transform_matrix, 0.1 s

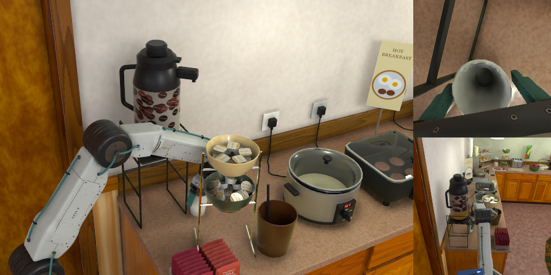R 715 -434 81, 12 25 -96, 91 -41 0, 99. Camera -693 -613 1224, 84 9 -53, 14 -99 5
matrix: 0.395 0.911 0.115 0.715 0.876 -0.412 0.253 -0.434 0.278 0.001 -0.961 0.081; gripper: 0.099

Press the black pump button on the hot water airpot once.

matrix: 0.395 0.911 0.116 0.715 0.876 -0.412 0.252 -0.434 0.277 0.002 -0.961 0.081
